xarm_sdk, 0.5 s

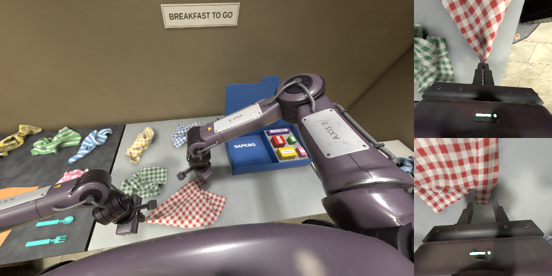R 386 -19 38, -1 0 -100, 83 56 -1, 45. L 249 232 51, 0 -1 -100, -100 1 0, 2. Base. Head -8 52. Camera 130 -9 672, 61 -9 -79, -14 -99 0
right.set_servo_cartesian([385.6, -19.5, 38.0, -179.6, -0.1, 124.2])
right.set_gripper_position(350)
left.set_servo_cartesian([248.6, 232.4, 51.4, 180.0, -0.4, -90.6])
left.set_gripper_position(14)
base.move(0.0, 0.0, 0.0)
head.move(-8.0, 51.9)

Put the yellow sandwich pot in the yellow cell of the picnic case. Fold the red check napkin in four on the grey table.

right.set_servo_cartesian([384.4, -19.8, 15.3, -179.6, 0.0, 121.0])
left.set_servo_cartesian([248.6, 232.6, 51.2, 180.0, -0.4, -90.5])
left.set_gripper_position(0)
base.move(0.0, 0.1, 0.0)
